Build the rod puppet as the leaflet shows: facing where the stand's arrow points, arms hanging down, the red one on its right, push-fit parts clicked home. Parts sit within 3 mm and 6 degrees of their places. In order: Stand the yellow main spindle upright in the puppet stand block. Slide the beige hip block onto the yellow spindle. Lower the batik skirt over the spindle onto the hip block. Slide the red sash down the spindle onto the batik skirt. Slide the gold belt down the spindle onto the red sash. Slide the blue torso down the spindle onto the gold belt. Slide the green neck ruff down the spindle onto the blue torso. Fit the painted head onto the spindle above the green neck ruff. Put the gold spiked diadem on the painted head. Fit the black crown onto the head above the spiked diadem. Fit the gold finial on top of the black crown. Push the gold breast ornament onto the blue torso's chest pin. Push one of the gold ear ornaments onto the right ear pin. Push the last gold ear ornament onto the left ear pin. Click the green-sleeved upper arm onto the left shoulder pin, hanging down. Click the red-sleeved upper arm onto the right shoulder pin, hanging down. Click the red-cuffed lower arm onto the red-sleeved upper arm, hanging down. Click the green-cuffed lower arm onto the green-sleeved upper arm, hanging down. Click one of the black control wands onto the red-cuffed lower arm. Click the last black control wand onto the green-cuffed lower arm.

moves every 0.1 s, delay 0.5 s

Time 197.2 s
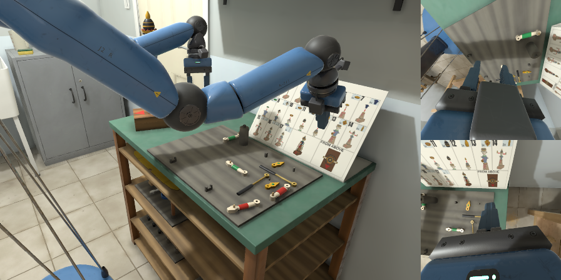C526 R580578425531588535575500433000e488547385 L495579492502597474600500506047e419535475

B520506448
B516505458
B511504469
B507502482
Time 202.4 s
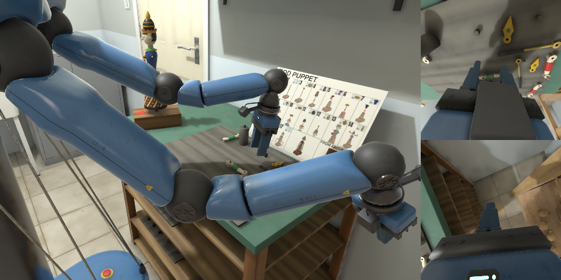C526 R592610359542588520543500410000e490580356 L540612455486599500520503402047e469561461

L501500500500518498500
L501500499500518497500
L501501499500519497500
L502501500500519498500
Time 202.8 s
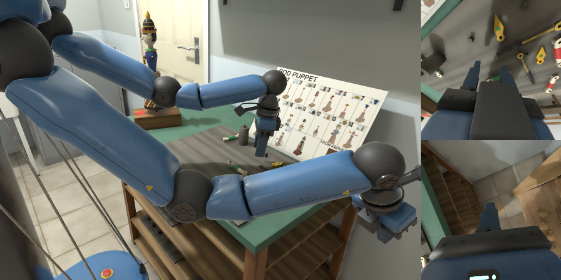C526 R592610359542588520543500410000e490580356 L541613455490599505491504400047e468563459

L502500500500518498500
L502500499499518498500
L501500499499519499500
L501500499500519500500
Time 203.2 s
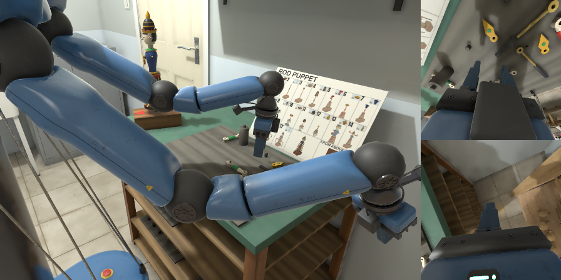C526 R592610359542588520543500410000e490580356 L542613455496600508464506407047e466566458

L502500499501518500500
L502500499501518500500
L502500499501519501500
L502500499501519501500
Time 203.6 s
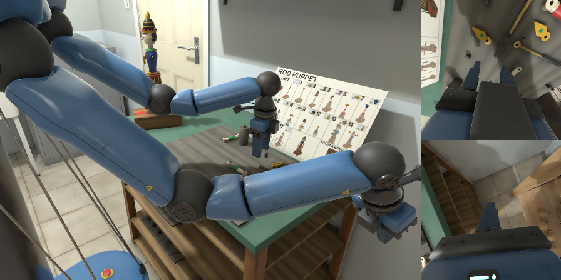C526 R592610359542588520543500410000e490580356 L543613455501600507439506421047e464569458

L502499500502518501500
L502499500503518502500
L502499499503518502500
L502499500504517502500
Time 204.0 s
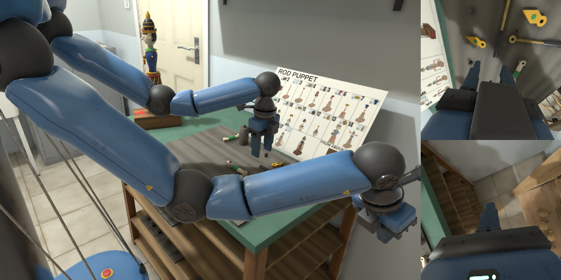C526 R592610359542588520543500410000e490580356 L543614454502600508419507442047e464569458

L503498500505517501500
L503498500505518501500
L503499500505518501486
L503499500505517501500
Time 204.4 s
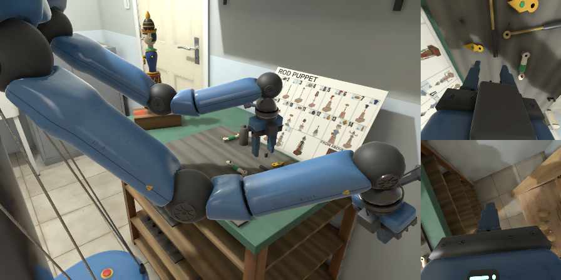C526 R592610359542588520543500410000e490580356 L544613454502599511406506468047e464568457

L503499499505517501500
L503499500505518500500
L503499500505518499500
L504499500505518499500
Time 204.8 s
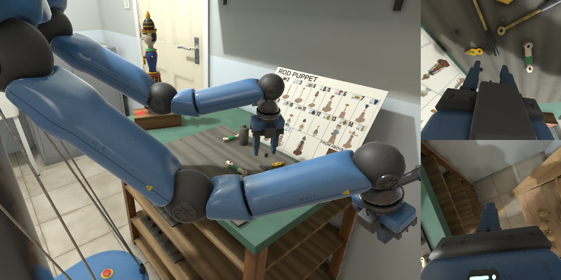C526 R592610359542588520543500410000e490580356 L546613454504598517400505495047e465567455

L504499499505518499500
L504499499505517499500
L504499499505517499500
L504498500504518498500
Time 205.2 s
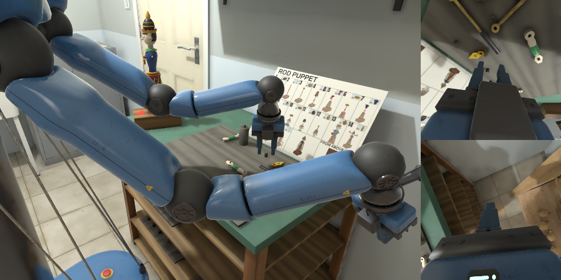C526 R592610359542588520543500410000e490580356 L547613454509597523403503522033e464568454

L504499499504518497500
L504499499504518497500
L505499498504518497500
L505498498504517497500
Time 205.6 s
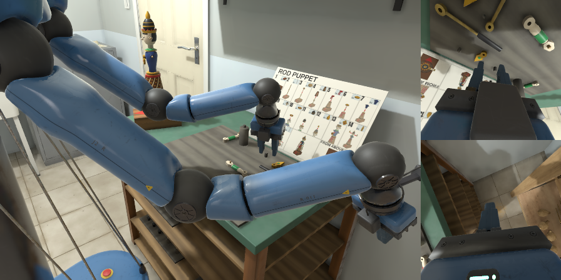C526 R592610359542588520543500410000e490580356 L549612454517595527412502548033e462571452

L504499498504517497500
L505501499503516497500
L505505499503514497500
L505510500502510497500
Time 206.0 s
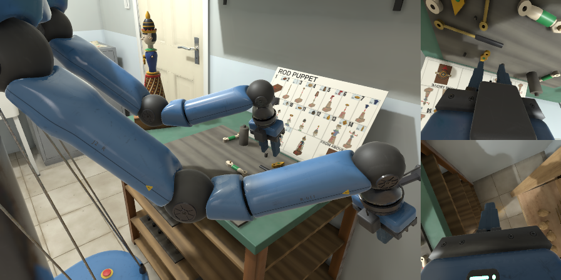C526 R592610359542588520543500410000e490580356 L551612453528592526429501571033e458575452

L504514501501507498500
L503510501
hold
hold
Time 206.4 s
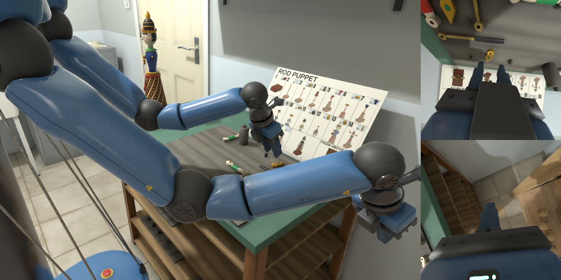C526 R592610359542588520543500410000e490580356 L553612452538590523449500586033e455579453

hold
hold
hold
hold
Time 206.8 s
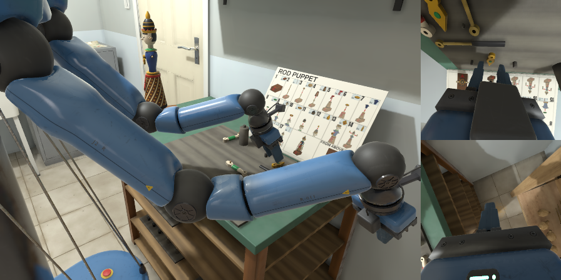C526 R592610359542588520543500410000e490580356 L555617453542588521457499590033e453582454

L501506501500501500500
L501512501
L501512501499501500500
L502509501
L502509501
L502508500
L501504500
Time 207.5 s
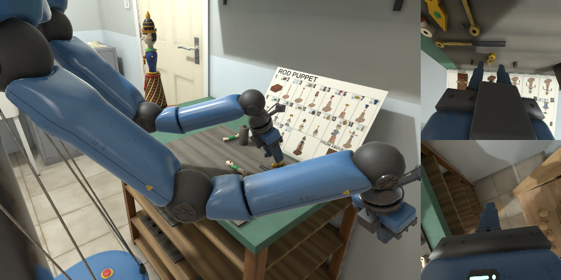C526 R592610359542588520543500410000e490580356 L555618453542588520458499591033e453582454

hold
hold
L499500500500500500467
hold
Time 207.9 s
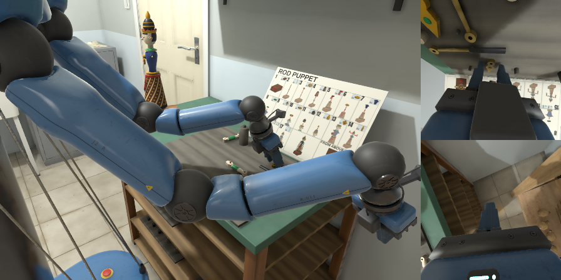C526 R592610359542588520543500410000e490580356 L556623453542588519458500591033e453582455

hold
hold
hold
hold
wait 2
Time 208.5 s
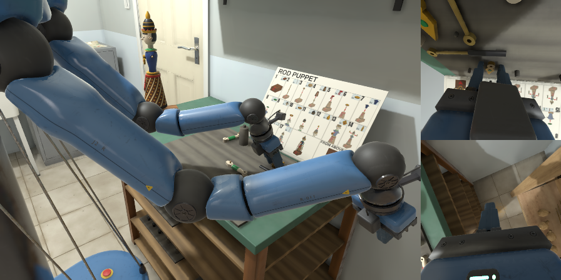C526 R592610359542588520543500410000e490580356 L556624453542588519458500591033e453582455

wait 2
L500487500
L497476499
R500499500 L485476492499499502500
L473481485498498504500
L472487485499498504500
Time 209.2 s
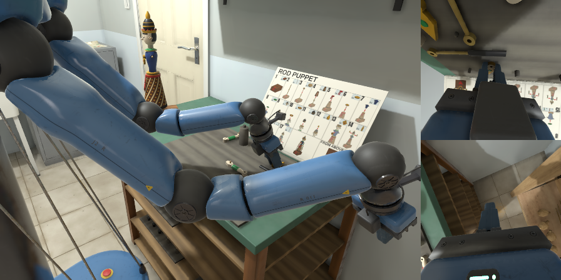C526 R592610359542588520543500410000e490580356 L556624453542588519458500591016e453582455

L478492488499499504500
L487497493
hold
hold
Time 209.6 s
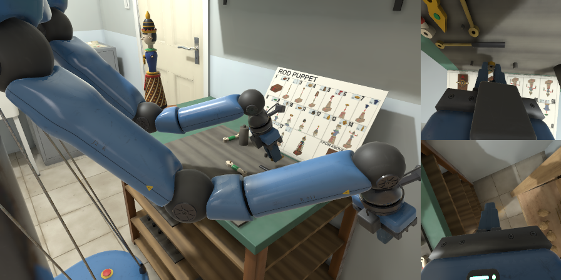C526 R592610359542588520543500410000e491580356 L554616452542589519458501591016e452582454

hold
L500499500
B498505500
B495514500
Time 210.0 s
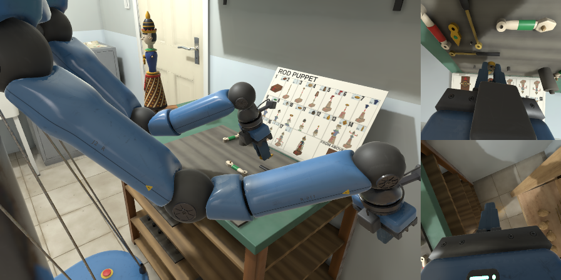C526 R592610359542588520543500410000e491580356 L544612447537591518456500590016e449586452

B492524500
B489533501
B486540501
B484547501
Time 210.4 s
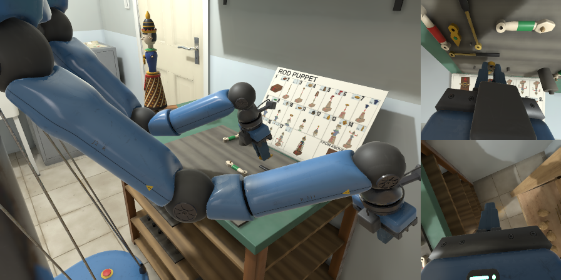C526 R592610359542588520543500410000e491580356 L544612447537591518456500590016e449585452

B483552501
B481556501
B480557501
B481557501
